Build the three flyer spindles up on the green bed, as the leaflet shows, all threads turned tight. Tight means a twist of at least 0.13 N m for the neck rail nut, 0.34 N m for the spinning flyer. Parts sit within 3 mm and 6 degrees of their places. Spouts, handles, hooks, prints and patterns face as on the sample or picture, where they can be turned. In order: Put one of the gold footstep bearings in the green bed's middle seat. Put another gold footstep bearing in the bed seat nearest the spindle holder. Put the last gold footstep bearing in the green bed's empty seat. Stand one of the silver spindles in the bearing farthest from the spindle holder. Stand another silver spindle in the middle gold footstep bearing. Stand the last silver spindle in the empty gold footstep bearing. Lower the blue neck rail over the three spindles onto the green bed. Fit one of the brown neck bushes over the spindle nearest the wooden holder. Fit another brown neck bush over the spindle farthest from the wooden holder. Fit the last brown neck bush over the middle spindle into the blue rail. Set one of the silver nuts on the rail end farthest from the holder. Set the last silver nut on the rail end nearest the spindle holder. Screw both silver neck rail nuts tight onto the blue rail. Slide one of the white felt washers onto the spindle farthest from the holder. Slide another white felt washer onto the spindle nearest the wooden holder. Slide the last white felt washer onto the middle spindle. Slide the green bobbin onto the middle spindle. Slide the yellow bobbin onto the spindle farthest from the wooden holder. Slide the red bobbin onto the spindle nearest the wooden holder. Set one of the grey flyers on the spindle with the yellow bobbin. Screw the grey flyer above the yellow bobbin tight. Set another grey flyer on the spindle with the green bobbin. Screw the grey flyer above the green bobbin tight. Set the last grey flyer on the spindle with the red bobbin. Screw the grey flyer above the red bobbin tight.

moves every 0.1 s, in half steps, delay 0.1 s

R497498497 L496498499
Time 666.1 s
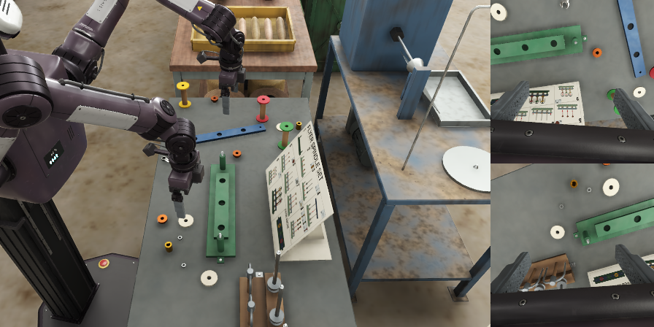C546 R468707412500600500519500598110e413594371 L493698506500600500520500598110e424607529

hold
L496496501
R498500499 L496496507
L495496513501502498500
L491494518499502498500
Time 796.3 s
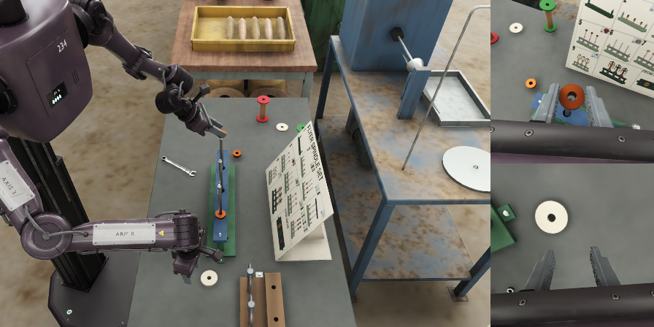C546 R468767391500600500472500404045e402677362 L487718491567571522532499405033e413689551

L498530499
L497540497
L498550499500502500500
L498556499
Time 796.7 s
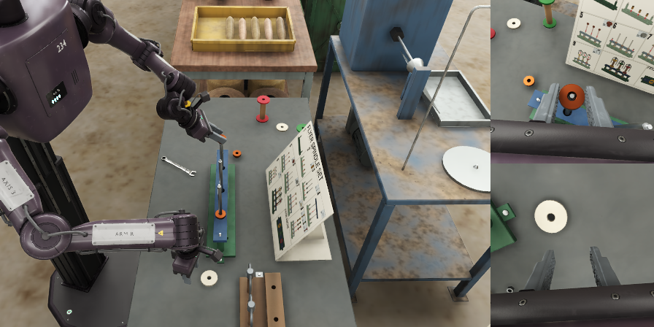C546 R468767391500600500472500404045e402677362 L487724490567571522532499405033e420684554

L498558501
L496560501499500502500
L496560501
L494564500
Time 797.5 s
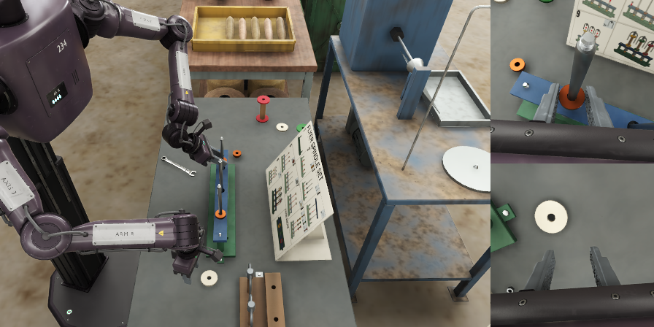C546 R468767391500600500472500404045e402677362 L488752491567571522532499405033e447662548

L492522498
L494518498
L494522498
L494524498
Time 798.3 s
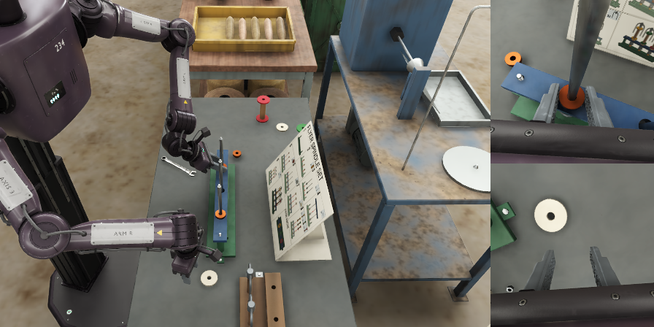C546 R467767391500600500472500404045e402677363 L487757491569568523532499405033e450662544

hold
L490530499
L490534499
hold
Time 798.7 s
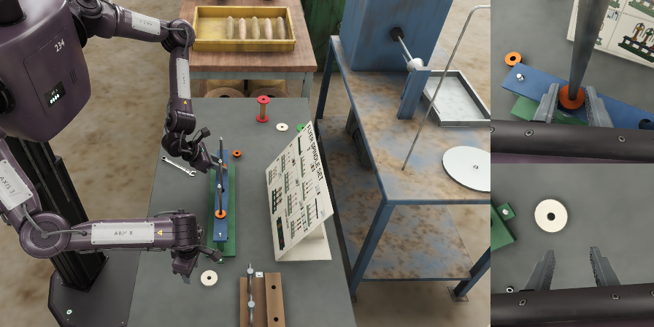C546 R468767391500600500472500404045e402677363 L487757491569568523532499405033e450662544

hold
hold
L494516498498502506500
L498502501500500500500
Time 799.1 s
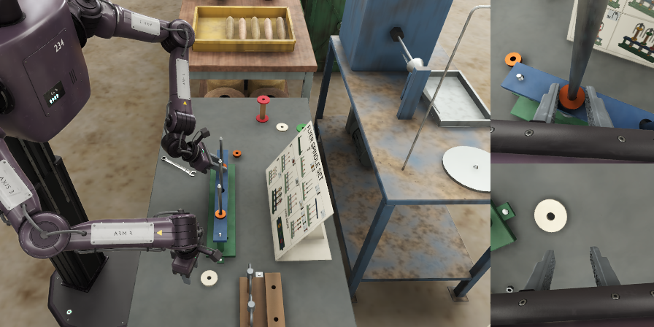C546 R468767391500600500472500404045e402677363 L487757491570568524532500405033e450663544

L498498499
L498498499498500499510
hold
hold
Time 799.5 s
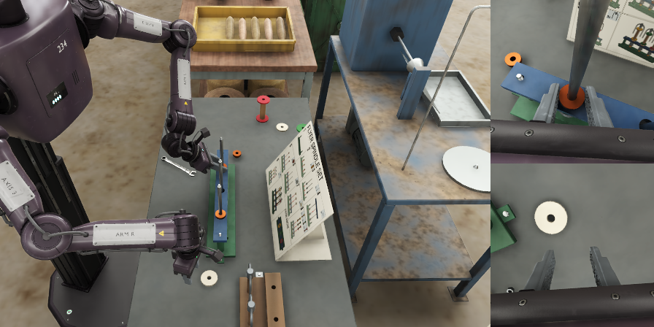C546 R468767390500600500472500404045e402677362 L487757491570568523533499405033e450662544

hold
hold
hold
hold
L498492499499500502500
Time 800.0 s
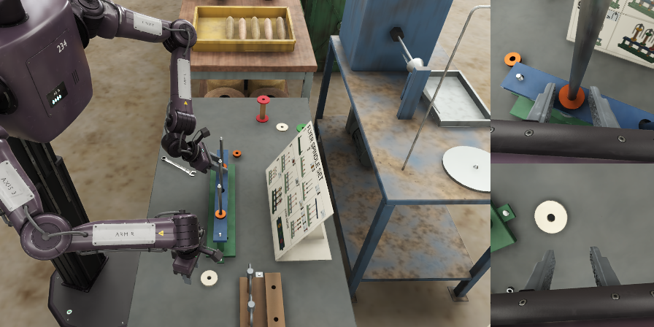C546 R468767390500600500472500404045e402677362 L487757491570568523532499405043e450662544

L498486499499500504500
L498484501498500506500
L499484504498500506500
L499490502
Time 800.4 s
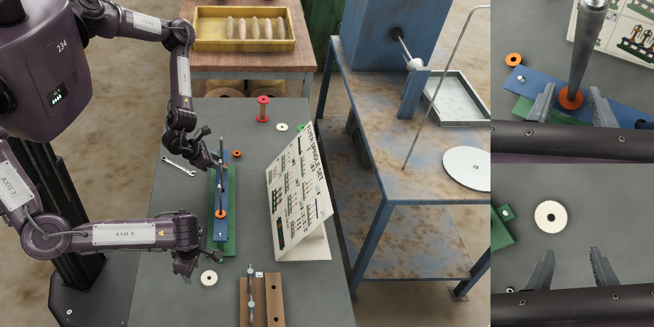C546 R468767391500600500472500404045e402677362 L487755491567570523533499405043e447662548

L498496499
hold
L498498499500500500479
hold
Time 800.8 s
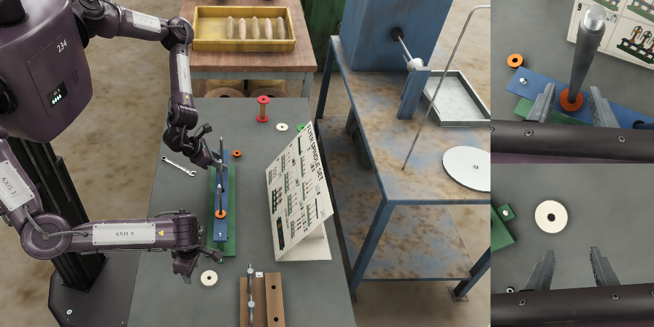C546 R468767391500600500472500404045e402677362 L487754491567571522532499405043e447662548

hold
hold
hold
hold
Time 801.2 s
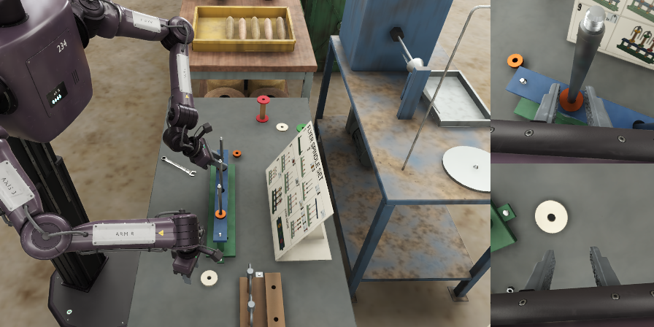C546 R468767391500600500472500404045e402677362 L487754491567571522532499405022e447662548

L498500499
L496506499
L496512499
L496516499
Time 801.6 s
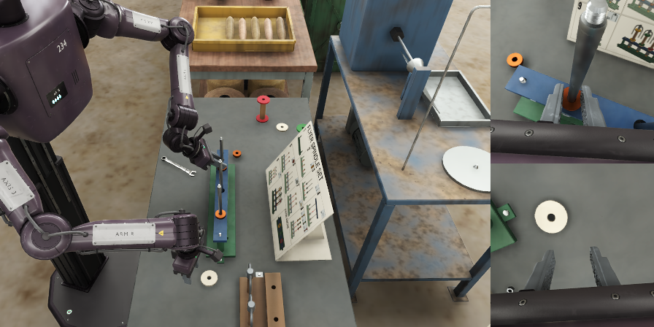C546 R468767391500600500472500404045e402677362 L487755491567571522532499405022e448662547

L496516499
L494522500
L492528500
L491530502501502504500
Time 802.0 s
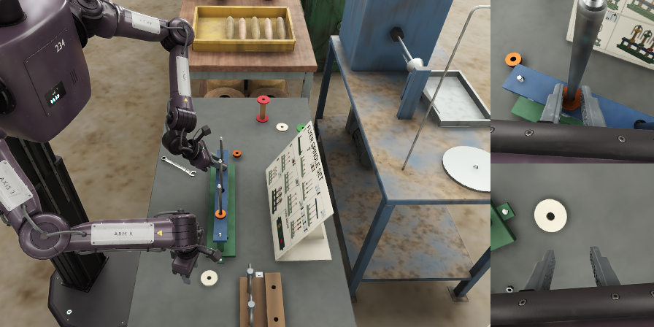C546 R467767390500600500472500404045e402677362 L487755490569569523533499406022e449662546

hold
hold
hold
L493514502499500504500
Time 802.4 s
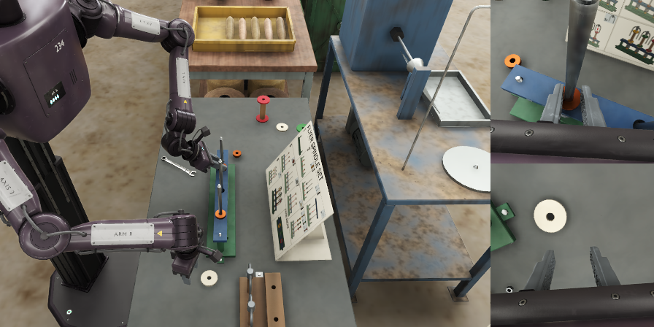C546 R468767390500600500472500404045e402677363 L488755490570568524533499405022e449663545

L498502501499500502500
L500500500498502501500
hold
hold
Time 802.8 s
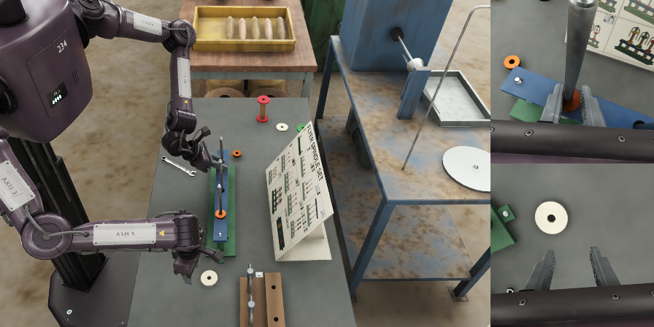C546 R468767391500600500472500404045e402677362 L488755490570568523532499405022e449662545

L494498500
L488492497500498500500
L485484494
L486488496500500500500e483510516
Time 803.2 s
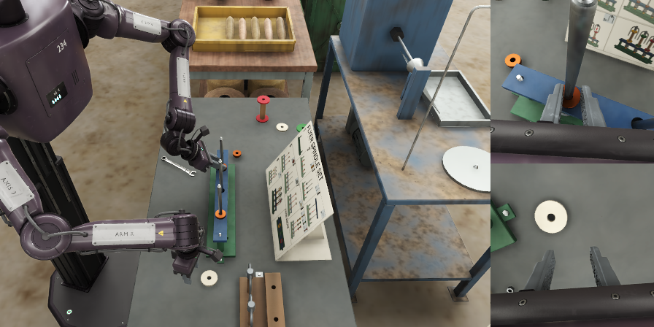C546 R468767391500600500472500404045e402677362 L486754489570568523533499405022e448664546

Le485506519
Le486506515
Le486506513
hold
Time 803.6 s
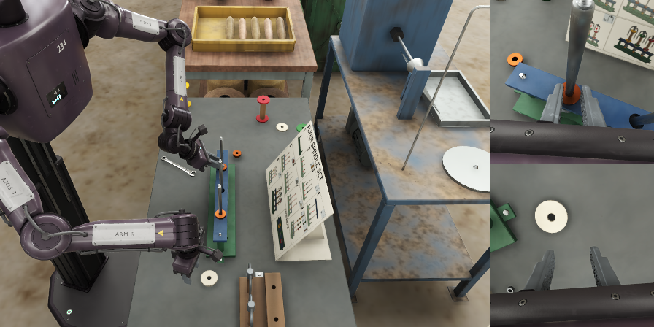C546 R468767391500600500472500404045e402677362 L485753489569568523533499405022e445665550

Le490508508
Le486512507
Le486514505
Le489514501
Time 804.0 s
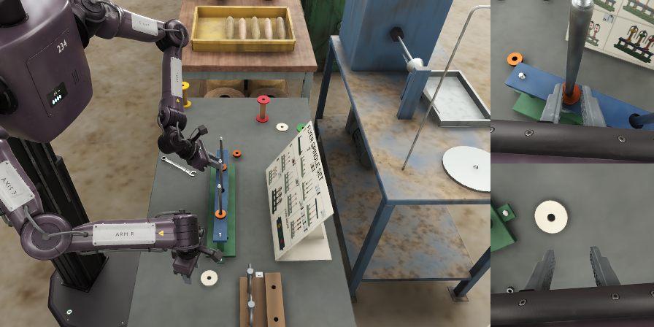C546 R468767391500600500472500404045e402677362 L485753489569568523533499405022e441667552

Le488516499
Le486518496
Le487522495
Le485524494
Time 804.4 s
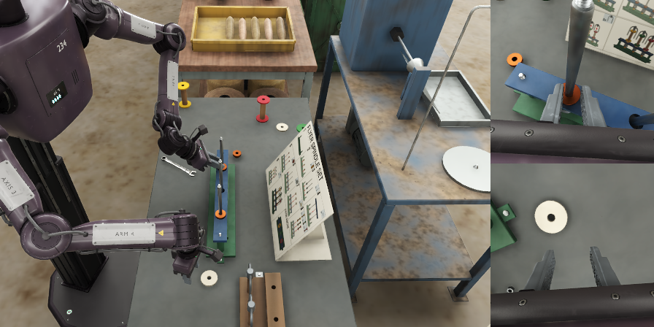C546 R468767391500600500472500404045e402677362 L485753489569568523532499405022e439670552

Le483526494
L494492500501500498526e487522493
L476478496
L461464500500502500500
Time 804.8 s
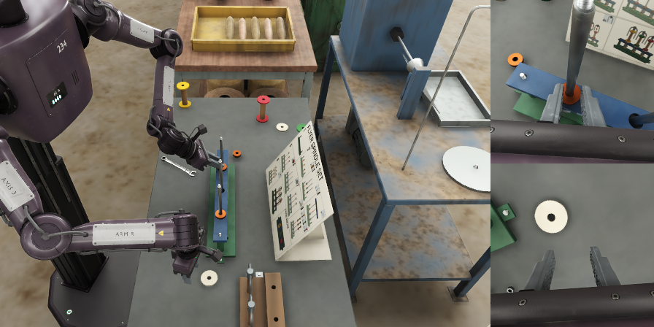C546 R468767391500600500472500404045e402677362 L483751489569568523532499405022e438673550

L464464526500504500500
L475474556500508500500
L492482577500514500500
L512486588500518500500
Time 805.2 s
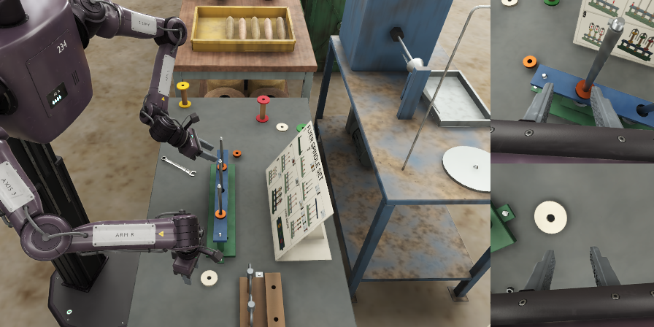C546 R468767390500600500472500404045e402677362 L479745499571568518526499403048e437662560

L533492587500524500500
L550500579499530502500
L558512571499532502500
L558526565501532504500
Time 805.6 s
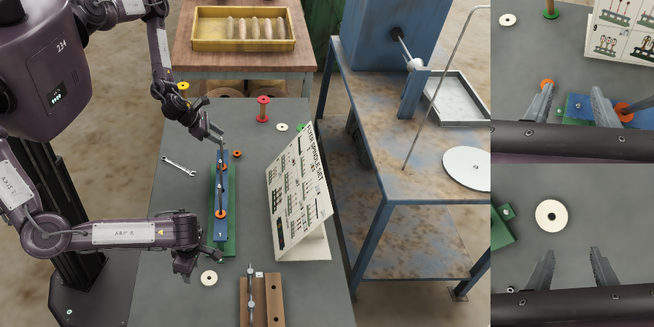C546 R468767391500600500472500404045e402677362 L490746517573569504506499400048e423648576

L544548555501532504500
L525568546499530502500
L505578530499528502500
L493572519500522500500
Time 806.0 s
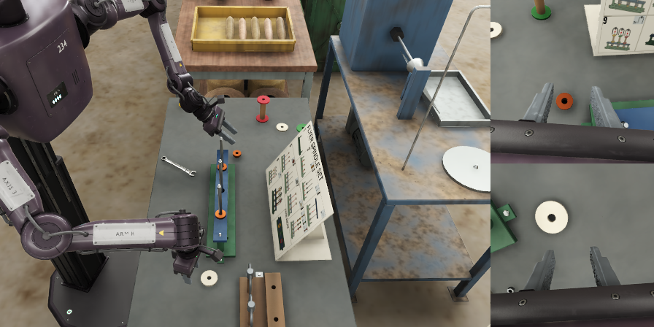C546 R468767391500600500472500404045e402677362 L497760528570571488483500401048e423649576

L489552510500514500500
L491530502
L494514498500502500500
hold
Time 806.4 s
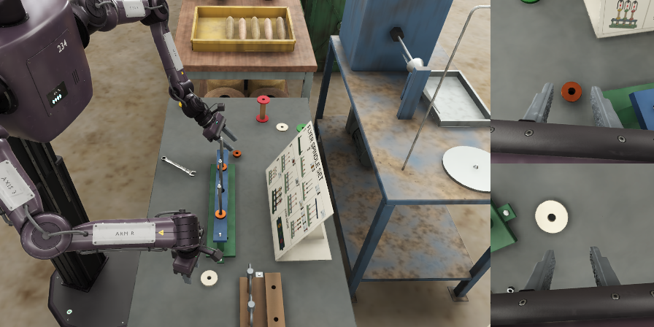C546 R468767391500600500472500404045e402677362 L495768529569571483476499403048e424654574

hold
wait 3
L499496498
hold
hold
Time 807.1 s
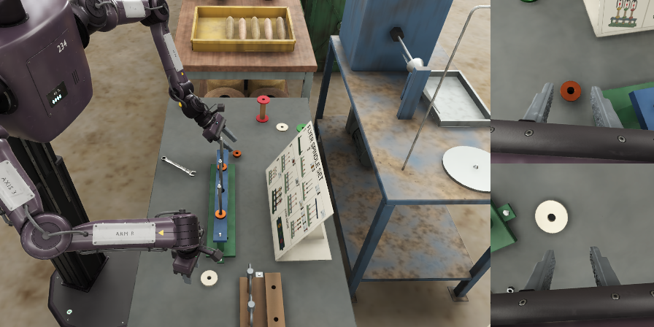C546 R468767391500600500472500404045e402677362 L495768529569571483476499403048e424654574

L500498500
L507506498
L514514495
L519528492502500501500
L519536492
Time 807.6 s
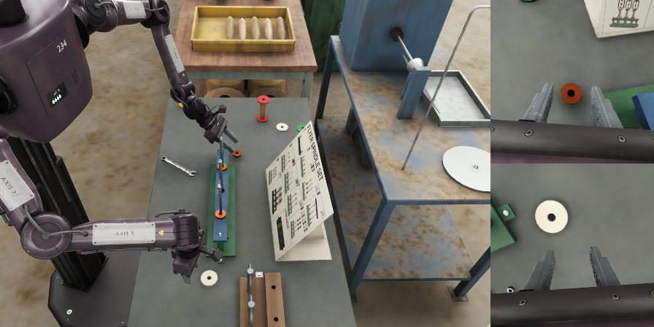C546 R468767391500600500472500404045e402677362 L498771528569571483476500403048e426657571

L510530494
L502520499
hold
hold
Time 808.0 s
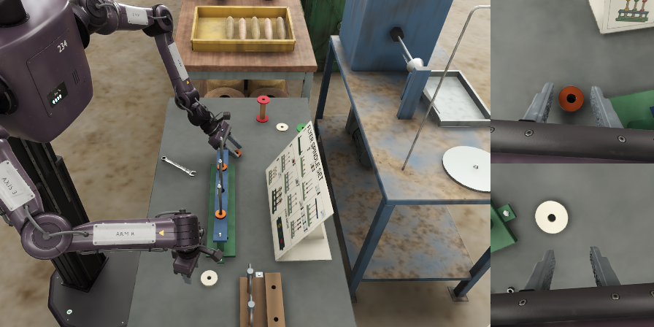C546 R468767391500600500472500404045e402677362 L500777528568571483476500403048e427661568

L496498501
L498500499501500498460
L498498499501500498460e508500494
L496498499500500500460
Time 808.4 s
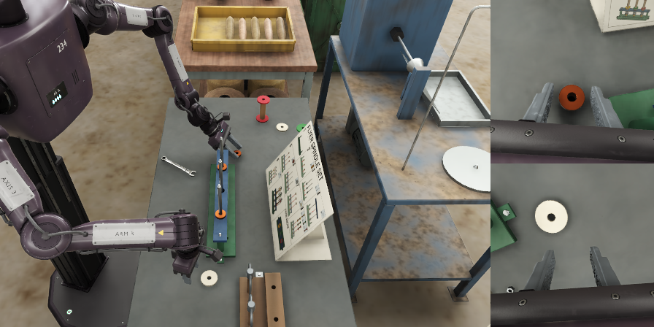C546 R468767391500600500472500404045e402677362 L500777528569571483476500403048e428661568

hold
L499498498500500500460
L498498499500500500490
L498498499500500500490
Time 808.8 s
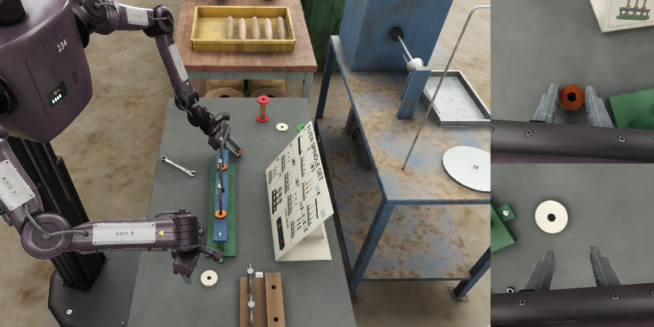C546 R468767391500600500472500404045e402677362 L500777528569571483476500403032e428661568

L498498499500500500490
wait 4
L498486499
L497468497
L493444494
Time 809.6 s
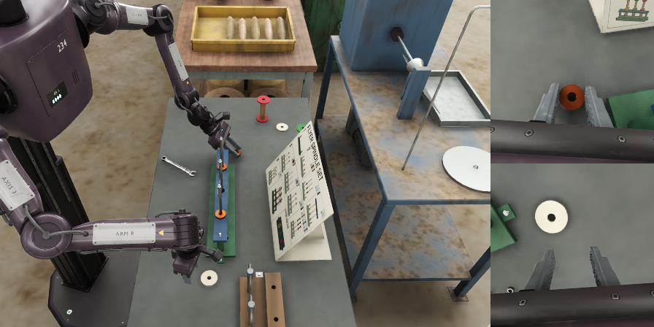C546 R468767391500600500472500404045e402677362 L500774528569571483476500403032e427659569

L485424488500498500500
L477410477501494498500
L469406469500494500500
L463410466500494500500
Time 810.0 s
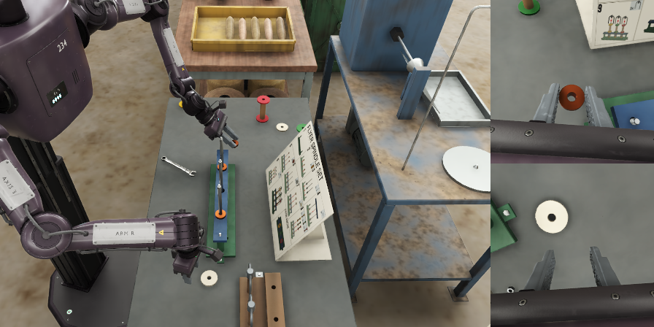C546 R468767391500600500472500404045e402677362 L495756524569571486480500402032e423647577

L458412462500492500500
L450422456500492500500
L445432450501492498500
L439446441501492498500
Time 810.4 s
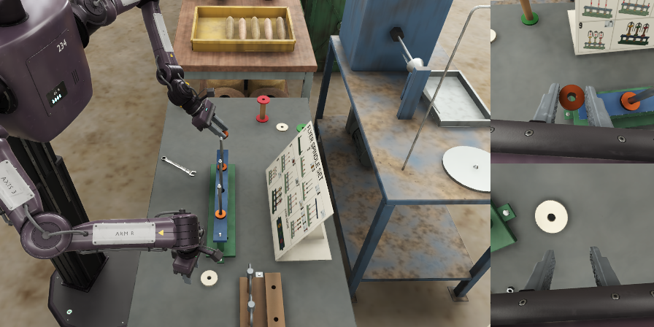C546 R468767391500600500472500404045e402677362 L485739515570571490486500401032e418640580

L437458432500492500500
L452460421500492500500
L467460413
L483458407500498500500e549554461
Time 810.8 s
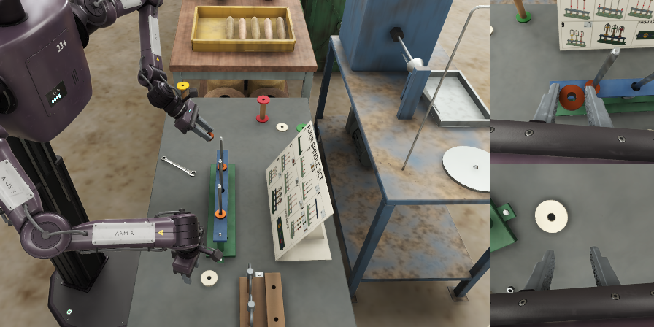C546 R468767391500600500472500404045e402677362 L475730498570571494491501400032e422647577

L496456406501498498500e554554452
L504454406501498498500
L505456408
L507460417
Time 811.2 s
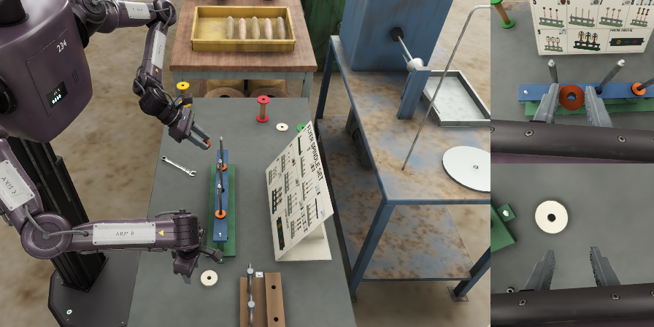C546 R468767391500600500472500404045e402677362 L476720478571571495492501400032e433659566

L506466429
L505474448
L506480462498500499500
L501490480
